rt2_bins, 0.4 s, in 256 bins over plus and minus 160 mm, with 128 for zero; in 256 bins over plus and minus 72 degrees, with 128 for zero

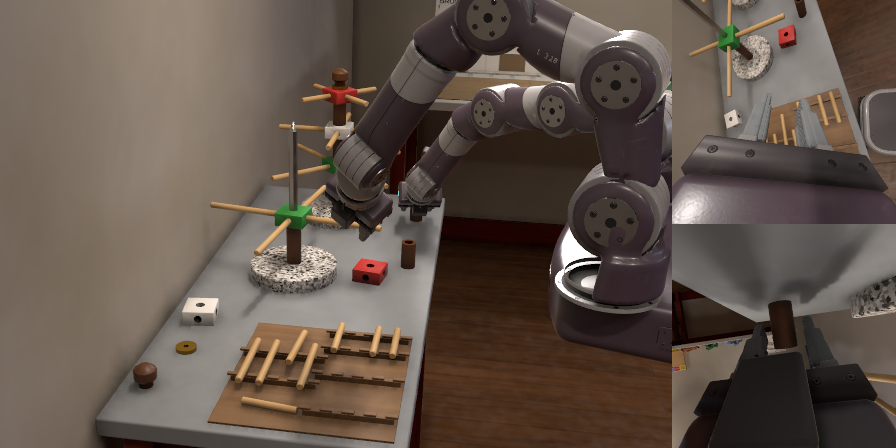R 582 -601 35, 32 -76 -56, 92 39 -1, 49. L 470 32 240, 30 -64 -70, -87 11 -47, 34. Base. Camera -26 1217 763, 38 -84 -38, -91 -41 1

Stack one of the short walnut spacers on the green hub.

0 129 128 127 128 127 128 230 128 128 128 128 128 128 162 128 128 128
